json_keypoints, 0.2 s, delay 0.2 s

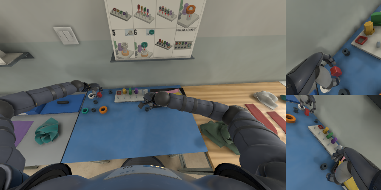R 479 -38 97, 0 0 -100, 93 37 0, 48, tips 15 15 124, 24 78 126, 6 78 125, -10 40 66, -21 39 60. L 621 366 41, -1 1 -100, -98 18 1, 44, tips 15 -18 124, 24 -76 126, 6 -76 125, -10 -40 66, -21 -39 60. Base. Head 0 52. Camera 126 0 657, 62 0 -79, 0 -100 0
{"right": {"points": [478.9, -37.9, 217.5, 447.4, -50.6, 97.5, 510.4, -25.1, 97.5], "thumb": [14.7, 15.2, 124.3], "index": [23.7, 78.2, 125.6], "middle": [6.0, 78.2, 125.1], "ring": [-9.9, 39.8, 65.9], "little": [-21.2, 38.8, 59.6]}, "left": {"points": [622.1, 365.0, 160.7, 589.8, 371.5, 41.0, 652.4, 359.8, 40.4], "thumb": [15.3, -17.6, 124.0], "index": [24.0, -76.2, 125.7], "middle": [6.0, -76.4, 125.2], "ring": [-9.7, -40.1, 65.9], "little": [-21.1, -39.3, 59.8]}, "base": [0.0, 0.0, 0.000], "head": [0.000, 0.907]}

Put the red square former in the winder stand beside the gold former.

{"right": {"points": [478.8, -38.0, 217.4, 447.3, -50.7, 97.4, 510.3, -25.2, 97.4], "thumb": [14.8, 14.9, 124.3], "index": [23.7, 78.4, 125.6], "middle": [5.9, 77.7, 125.0], "ring": [-9.9, 39.8, 65.8], "little": [-21.3, 39.2, 59.3]}, "left": {"points": [622.3, 364.5, 150.9, 590.2, 371.2, 31.2, 652.7, 359.5, 30.7], "thumb": [15.5, -17.4, 124.0], "index": [24.0, -75.8, 125.7], "middle": [6.0, -76.5, 125.2], "ring": [-9.8, -40.2, 65.8], "little": [-20.9, -39.3, 60.0]}, "base": [0.1, 0.0, 0.000], "head": [0.001, 0.907]}
